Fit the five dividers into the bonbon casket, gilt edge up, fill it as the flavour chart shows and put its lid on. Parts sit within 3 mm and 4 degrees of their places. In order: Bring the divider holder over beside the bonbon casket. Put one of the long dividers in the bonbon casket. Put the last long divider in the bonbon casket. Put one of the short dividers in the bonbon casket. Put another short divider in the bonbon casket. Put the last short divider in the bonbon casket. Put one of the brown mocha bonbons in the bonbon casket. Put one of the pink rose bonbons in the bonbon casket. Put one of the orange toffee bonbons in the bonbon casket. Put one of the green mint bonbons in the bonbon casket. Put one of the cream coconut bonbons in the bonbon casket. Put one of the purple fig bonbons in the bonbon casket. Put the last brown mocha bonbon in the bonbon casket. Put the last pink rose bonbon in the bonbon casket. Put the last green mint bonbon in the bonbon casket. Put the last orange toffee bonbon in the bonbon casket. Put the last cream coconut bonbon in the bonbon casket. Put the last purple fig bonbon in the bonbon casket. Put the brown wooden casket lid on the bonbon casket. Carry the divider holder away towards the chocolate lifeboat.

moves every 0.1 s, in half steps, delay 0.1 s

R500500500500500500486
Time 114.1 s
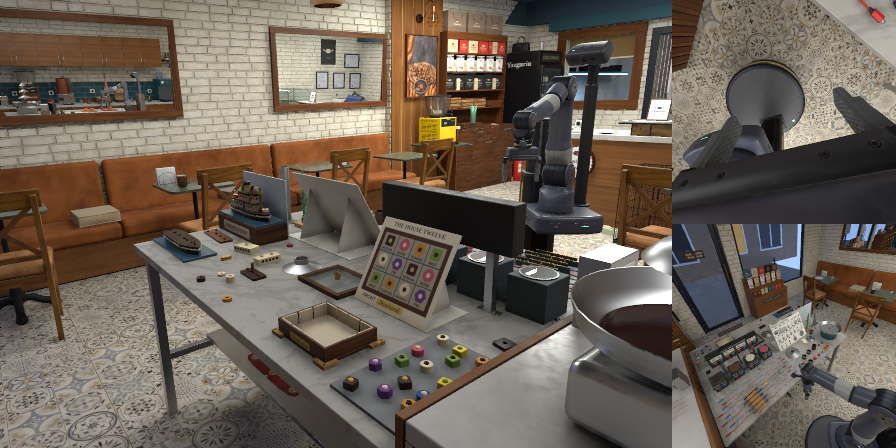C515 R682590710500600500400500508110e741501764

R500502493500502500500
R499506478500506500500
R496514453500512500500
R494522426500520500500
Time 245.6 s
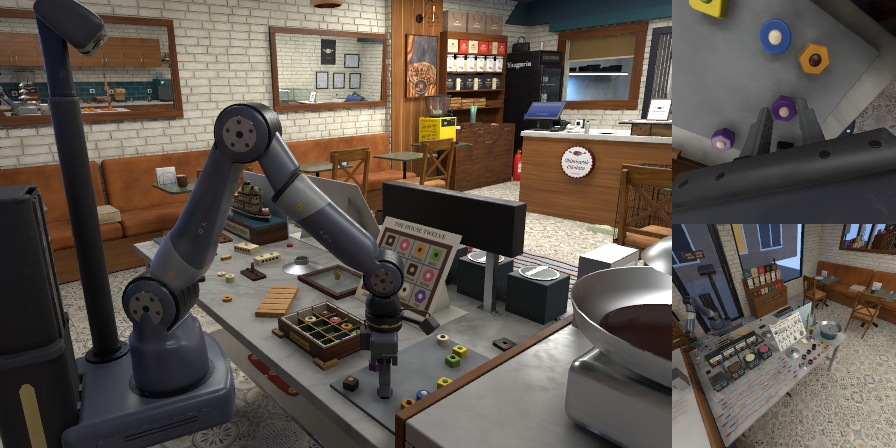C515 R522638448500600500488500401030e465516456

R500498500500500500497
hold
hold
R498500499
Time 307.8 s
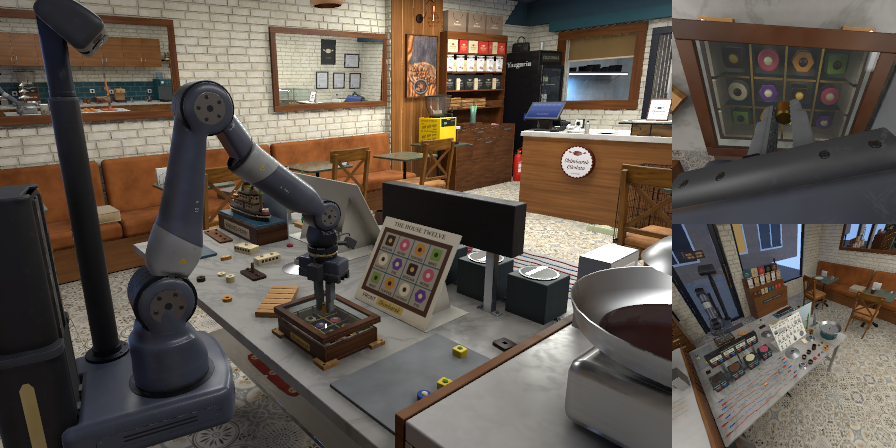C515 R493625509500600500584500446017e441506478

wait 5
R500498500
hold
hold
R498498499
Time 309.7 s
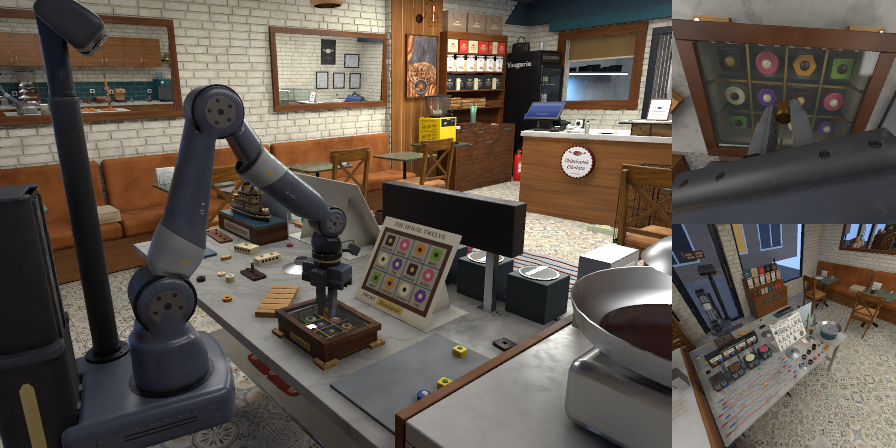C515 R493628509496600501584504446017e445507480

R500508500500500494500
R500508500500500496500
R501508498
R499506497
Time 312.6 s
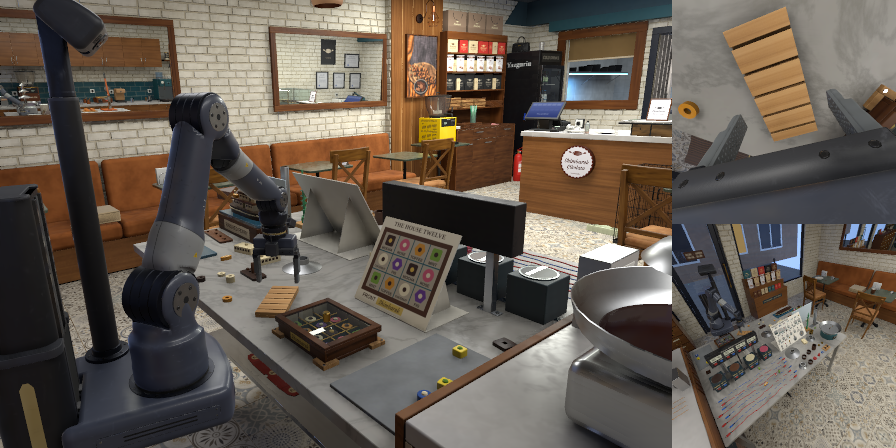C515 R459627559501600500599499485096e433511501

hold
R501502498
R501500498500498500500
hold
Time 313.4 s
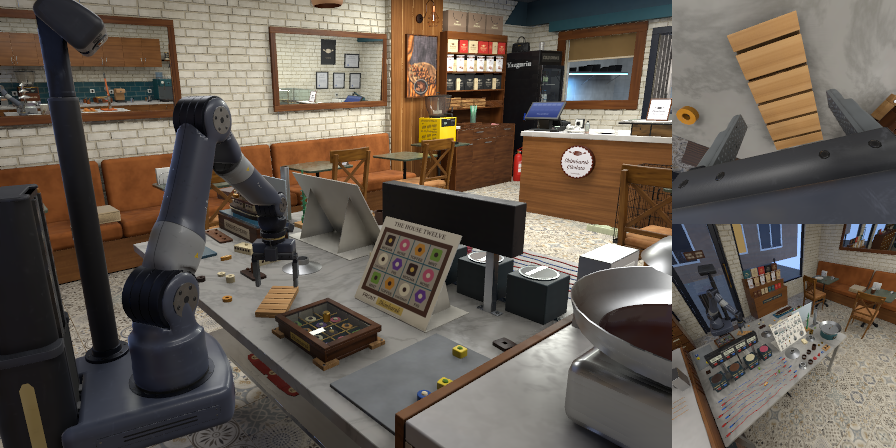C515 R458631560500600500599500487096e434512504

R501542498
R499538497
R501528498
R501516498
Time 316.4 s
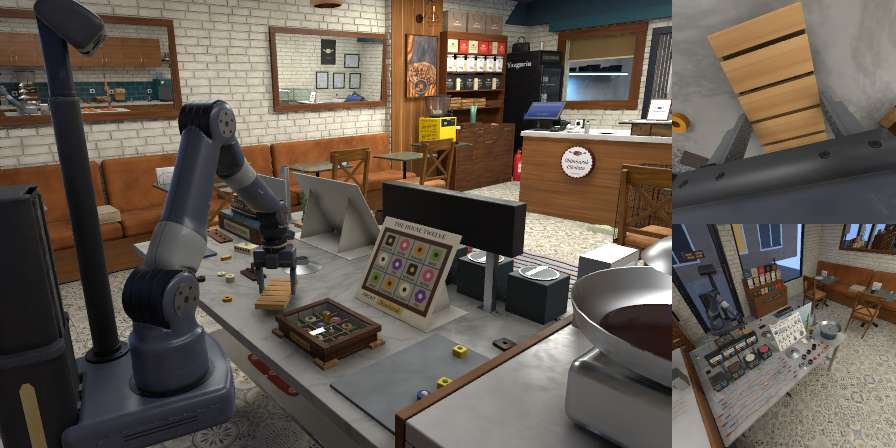C515 R458634560500600500599500487079e435514507

R499446497500506500500
R501458496500512500500
R503464493500516500500
R507450483500516500500
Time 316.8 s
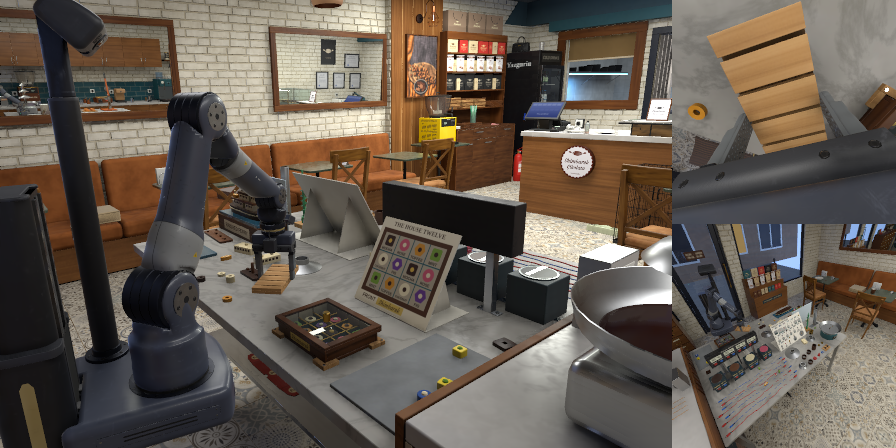C515 R458623560500600500598500481079e432510500

R508428475500518500500
R511410468500518500500
R514400460500518500500
R515400457500518500500
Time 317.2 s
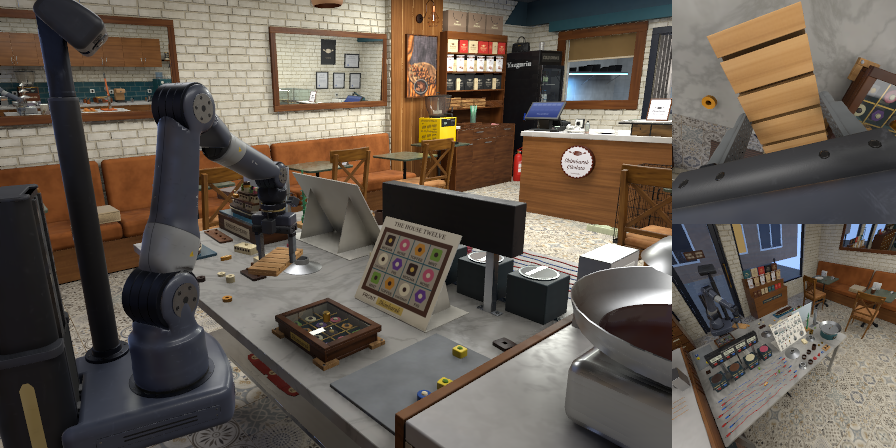C515 R461607555500600500595500468079e429506490

R517400453500518500500
R518404449499518502500
R522406446499518502500
R525412439500518500500
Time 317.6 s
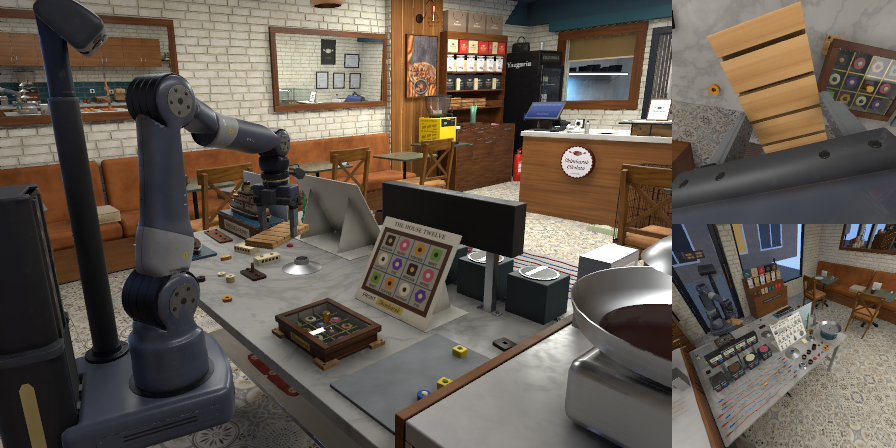C515 R464586545500600500589500455079e423502476

R525416432498518499500
R527424427498518499500
R531434422500518500500
R535442413500518500500
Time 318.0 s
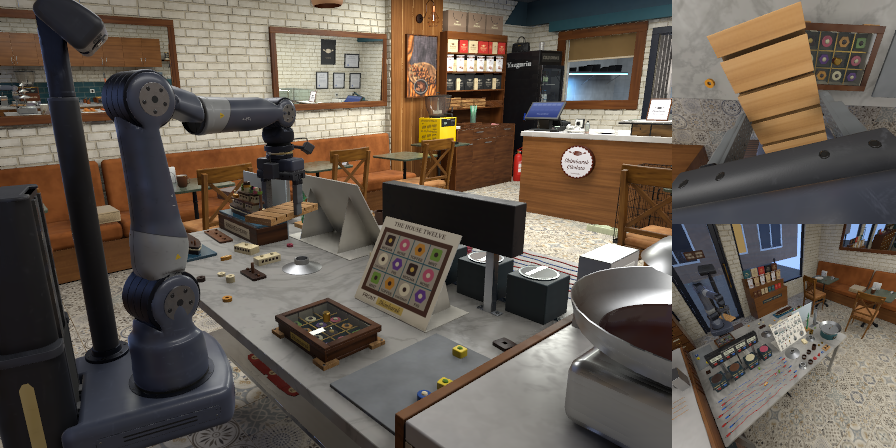C515 R470568530500600500582500443079e417501465

R536454407498518499500
R539470404498518499500
R539482404498518499500
R535494413498518499500
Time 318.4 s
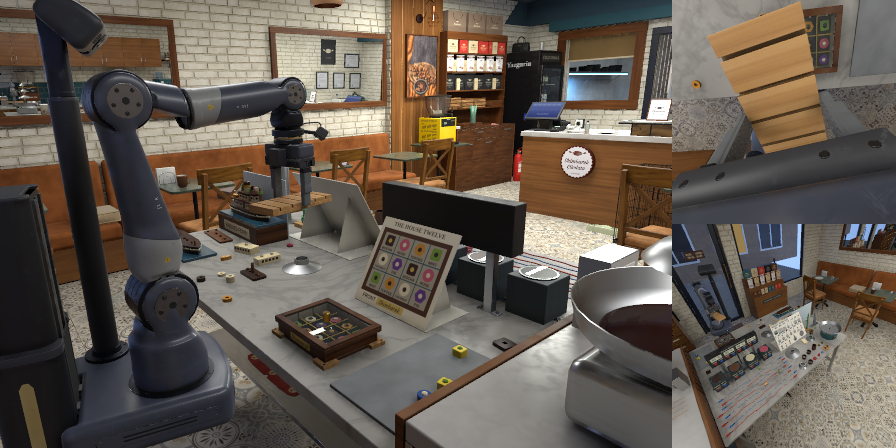C515 R478560510500600500574501432079e411501459

R532498427498516499500
R524502447500512500500
R513502467500508500500
R507500483
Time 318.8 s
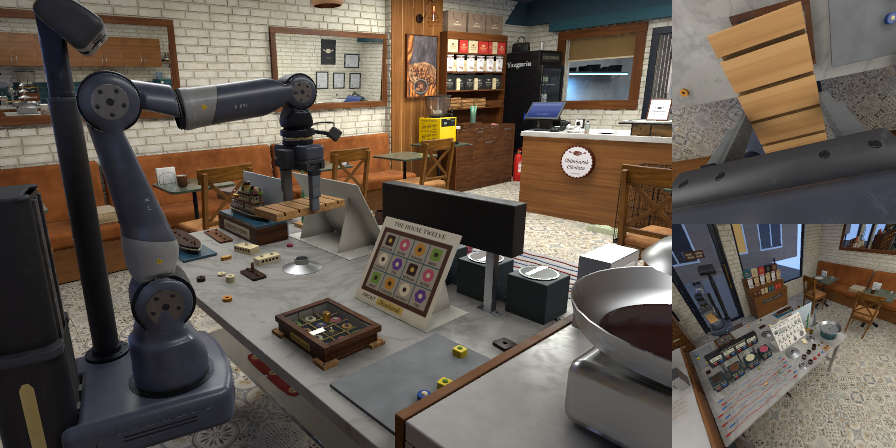C515 R484559496500600501566501425079e407502459

R504500495498502499500
hold
hold
R500498500
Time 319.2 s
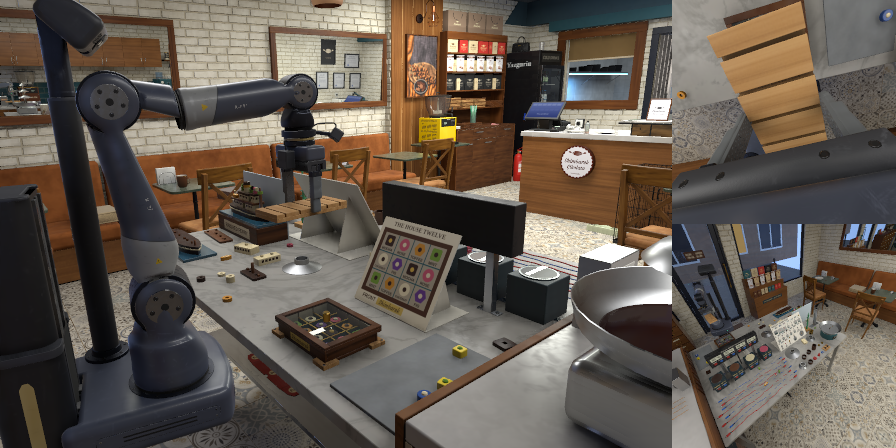C515 R484559495500600500565500424079e407502459

hold
hold
R500500500
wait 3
E507500
E526500
E555501
E588502
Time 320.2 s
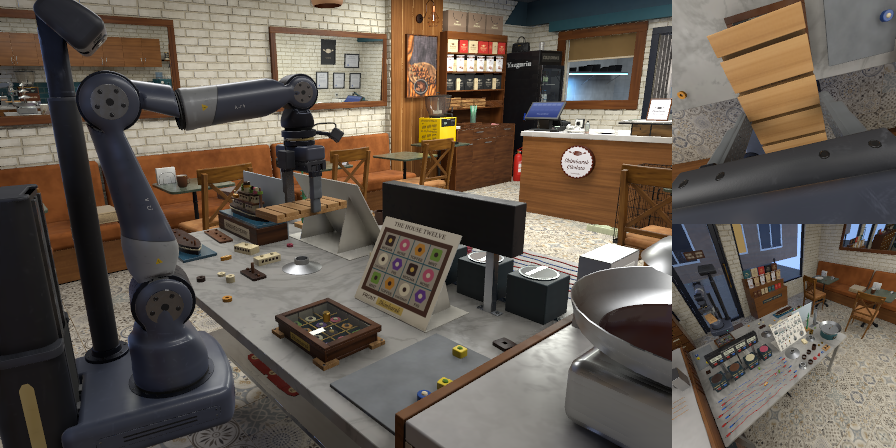C515 R484559495500600500565500424079e407502459

E617503
E639504
E652504
E654504
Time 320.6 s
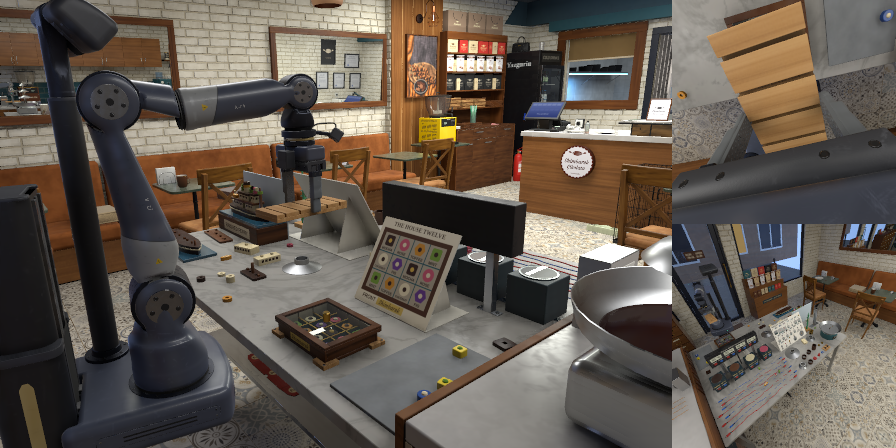C515 R484559495500600500565500424079e407502459

E647504
E629503
E602503
E568502
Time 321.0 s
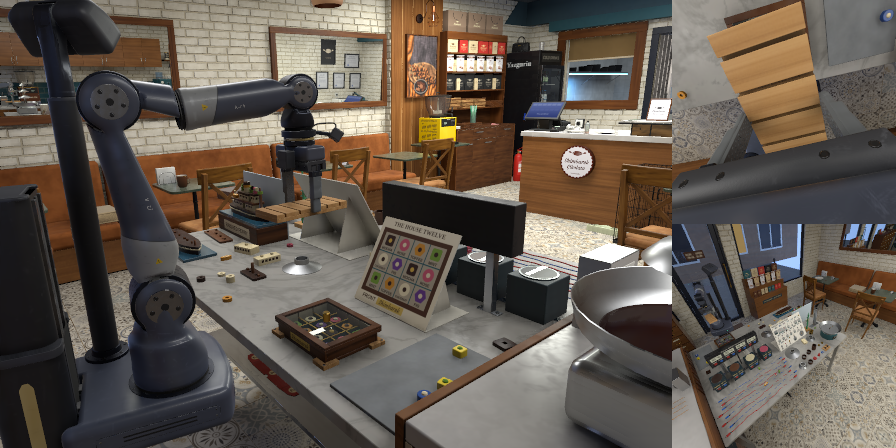C515 R484559495500600500565500424079e407502459

hold
hold
hold
hold
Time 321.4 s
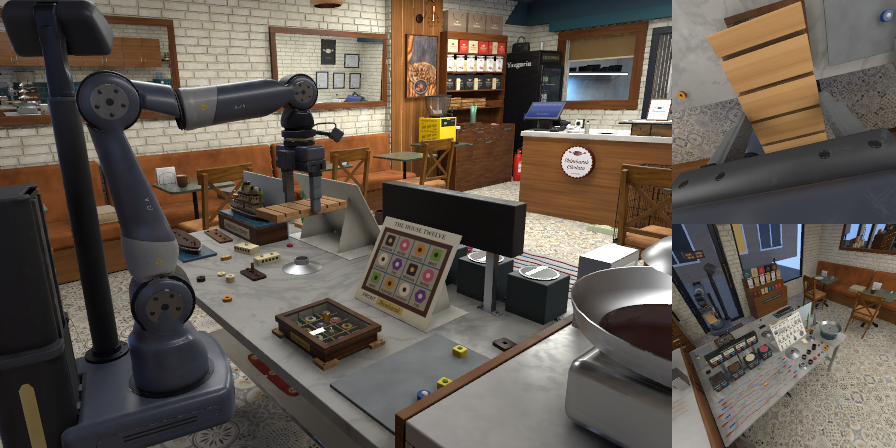C515 R484559495500600500565500424079e407502459

hold
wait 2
B500501500
B499503500
B497506499
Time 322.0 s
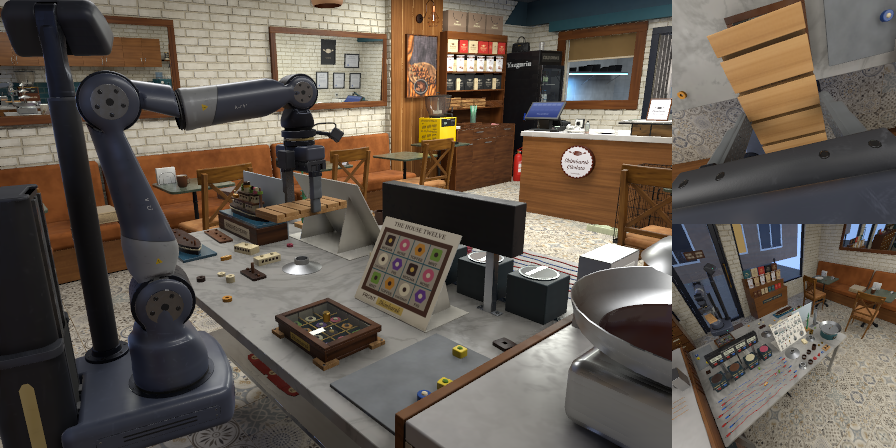C515 R484559495500600500565500424079e407502460

R500498500 B495509498
B493513498
B492516498
B491519498
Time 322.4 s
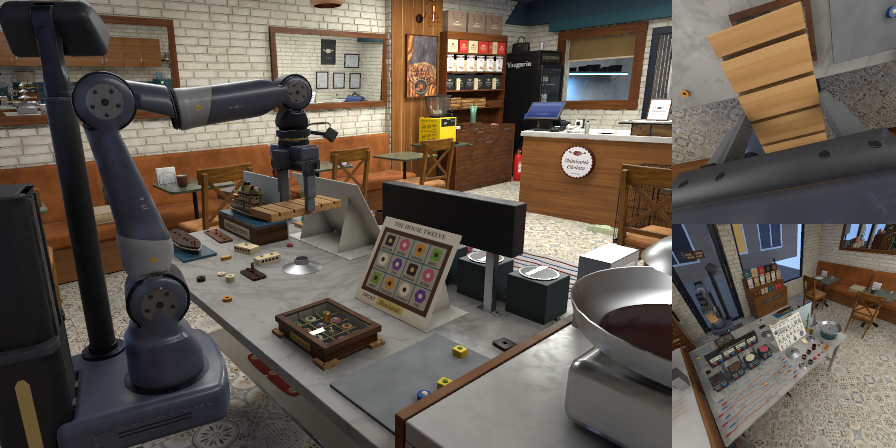C515 R481559498500600500565500424079e404502462

B489522497
B487525496
B486528496
B485532496
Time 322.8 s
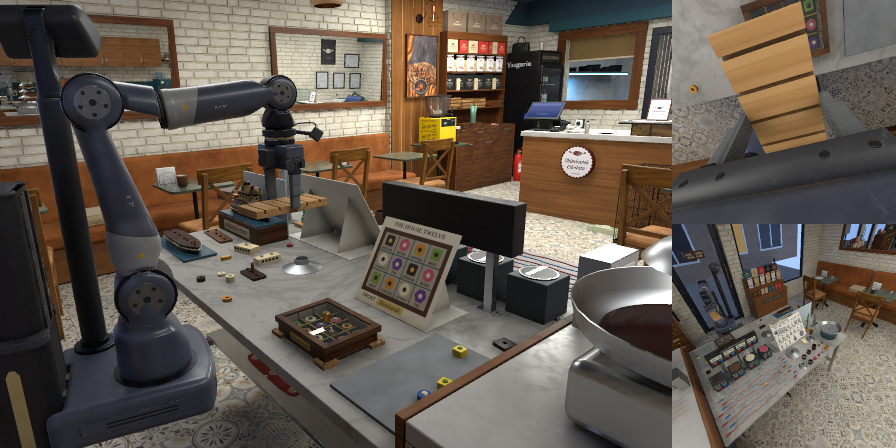C515 R472559504500600500564500423079e396502469

B484534496
B482537495
B481539494
B479542494
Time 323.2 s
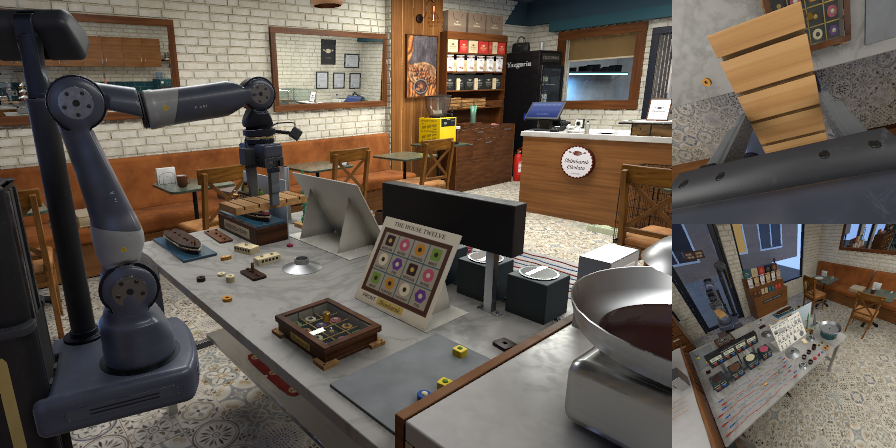C515 R460559514500600500563500422079e383502479

B478544494
B477547494
B476549493
B475552493
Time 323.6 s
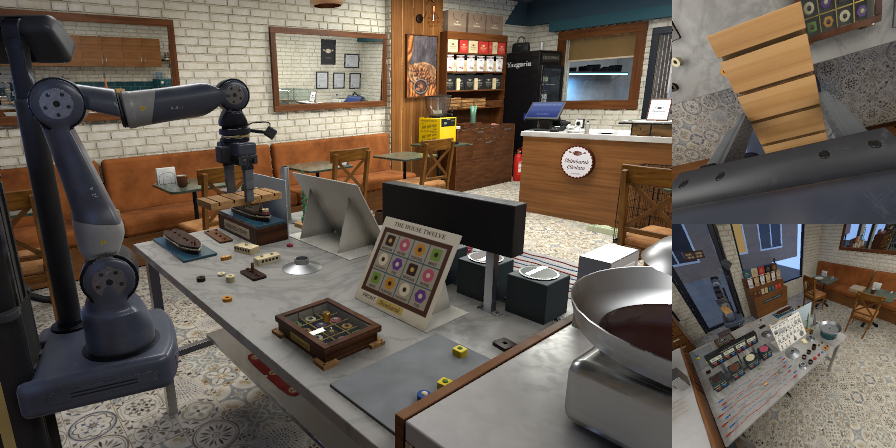C515 R444559527500600500561500421079e367502493

B474554492
B473556492
B471559492
B471559492
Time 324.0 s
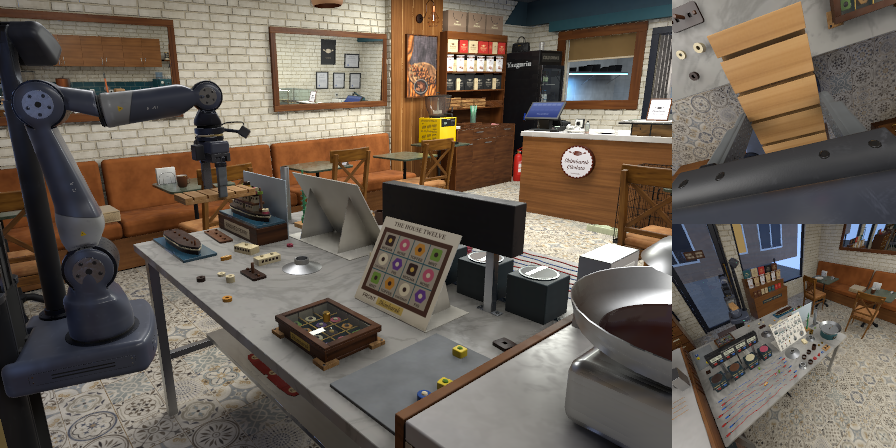C515 R425559543500600500559500419079e348502511

B471560492
B470563491
B469564491
B468564491
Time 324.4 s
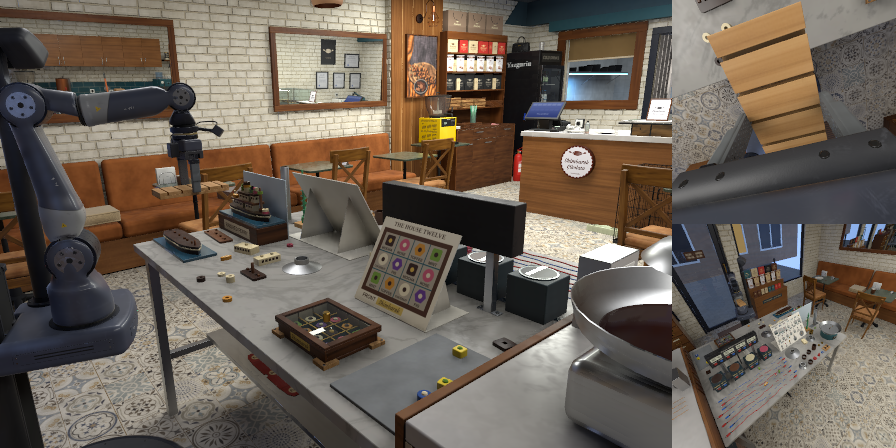C515 R404559562500600500557500418079e327502531

B468566491
B468567491
B468567491
B467567491
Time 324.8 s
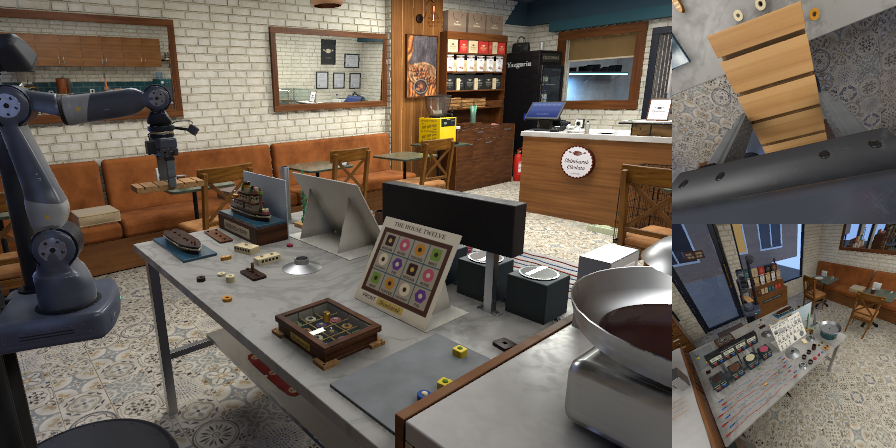C515 R382559583500600500555500416079e304502554

B466569490
B467568491
B467568491
B467569490
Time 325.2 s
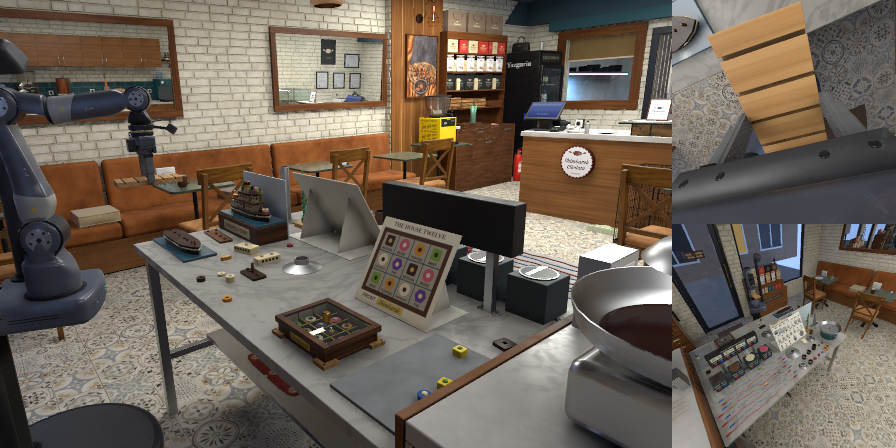C515 R361559604500600500553500415079e281502578

B467569490
B467568491
B467567491
B467567491
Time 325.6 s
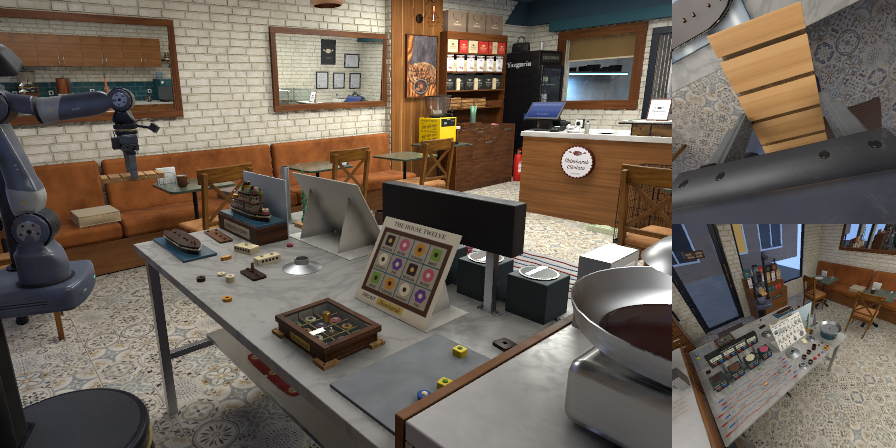C515 R339559626500600500550500413079e260502602

B468565491
B468565491
B469565491
B470563491
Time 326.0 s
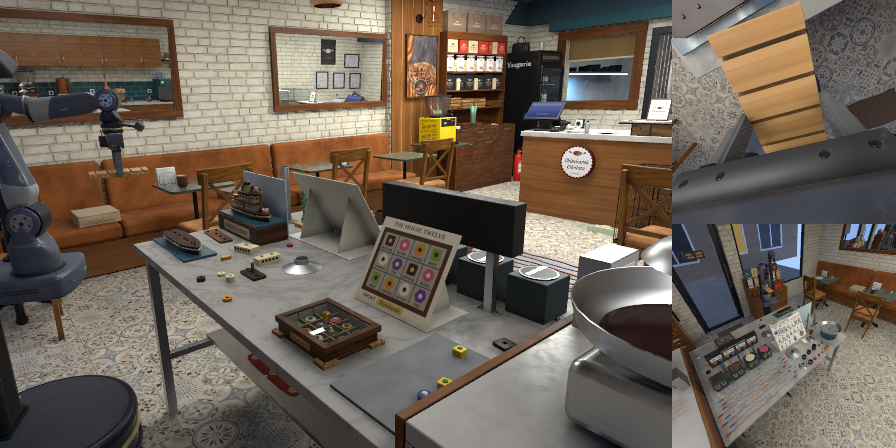C515 R319559649500600500548500412079e239502627

B471562491
B471559492
B472557493
B473555493
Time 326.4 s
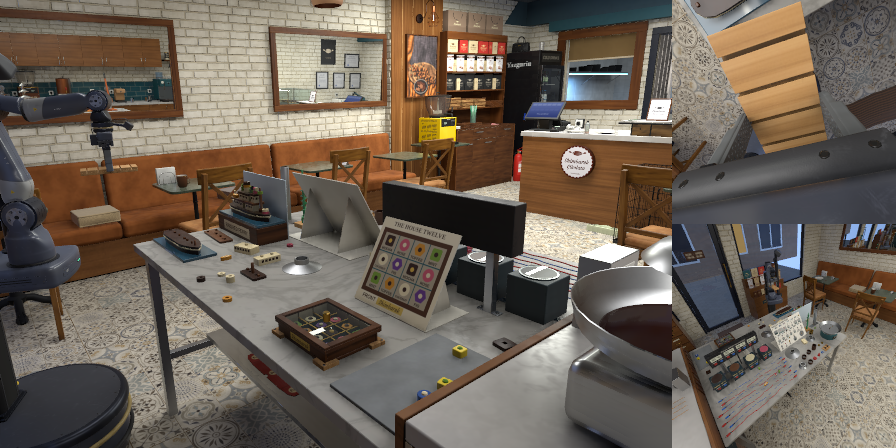C515 R302559670500600500545500411079e220502650

B474554492
B475551492
B476549493
B476548494
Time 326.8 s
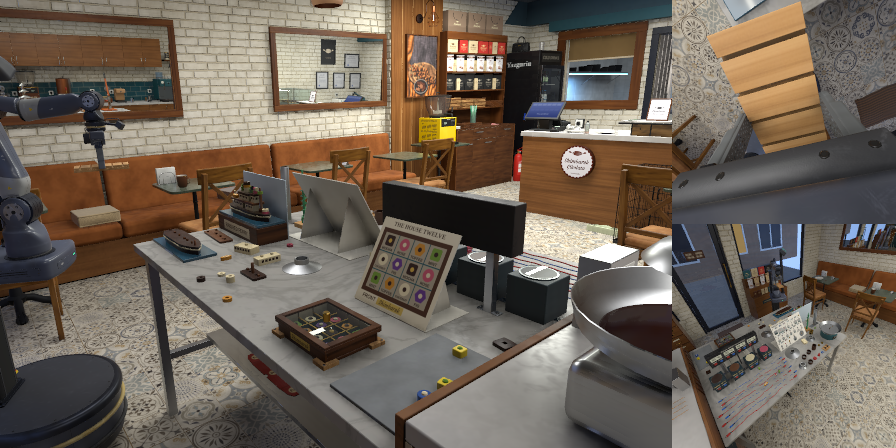C515 R287559688500600500543500410079e205502671

B478545494
B480542494
B481539495
B481537495
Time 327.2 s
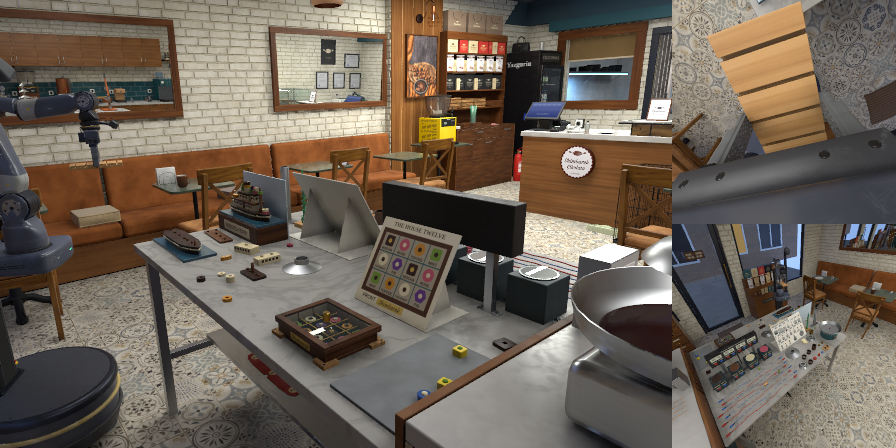C515 R274559704500600500542500409079e192502689

B483534495
B485531495
B487528496
B488525497
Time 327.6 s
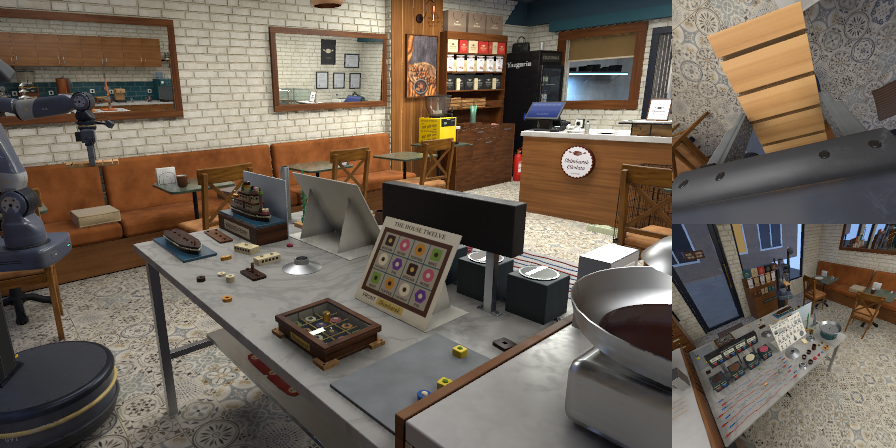C515 R265559716500600500540500409079e182502703

B489522497
B490519497
B492516498
B494513499
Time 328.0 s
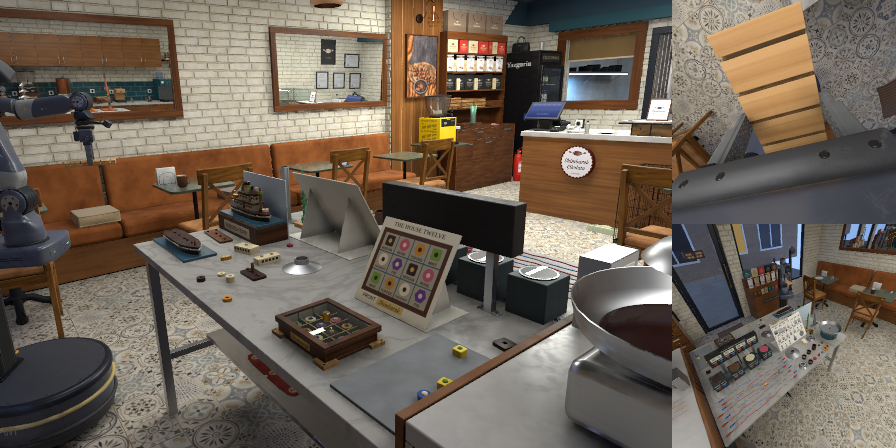C515 R259559724500600500540500408079e176502712

B496510499
B497506499
hold
hold
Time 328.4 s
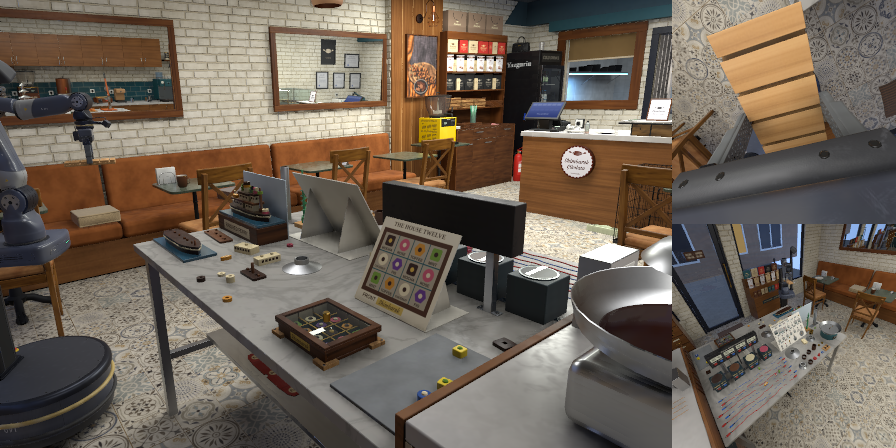C515 R257559727500600500539500408079e173502716

hold
hold
hold
B501501500
B502503499
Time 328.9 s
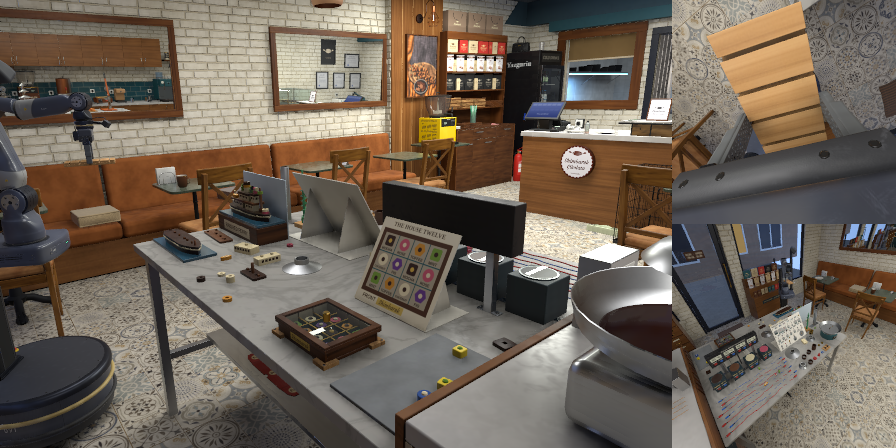C515 R257559727500600500539500408079e173502716

B505506498
B507508498
B510511497
B512513496
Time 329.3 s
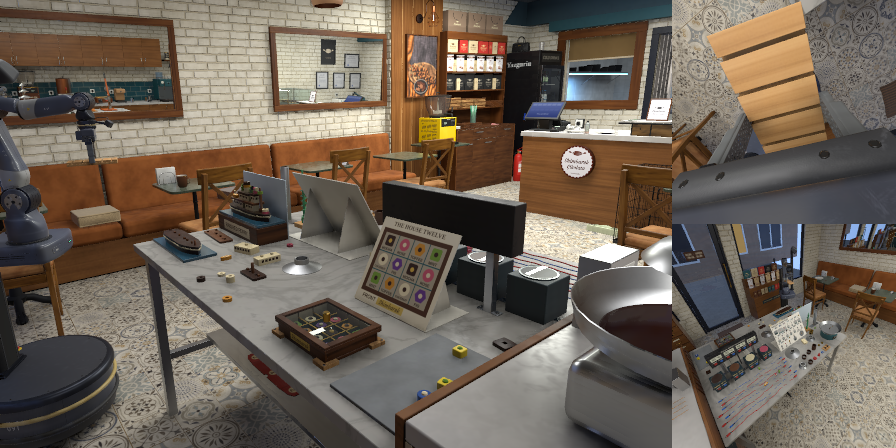C515 R259559729500600500539500408079e175502718

B514516495
B516519495
B518521494
B520523494
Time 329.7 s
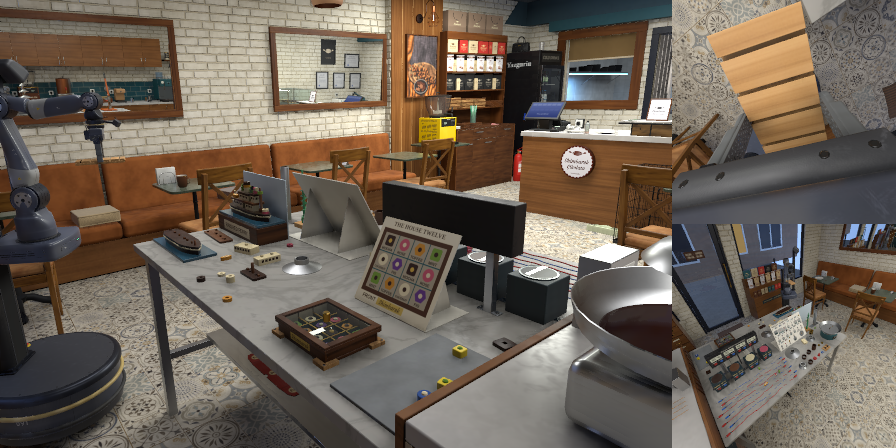C515 R265559736500600500537500407079e180502726

B522526493
B525528492
B527531491
B529533491
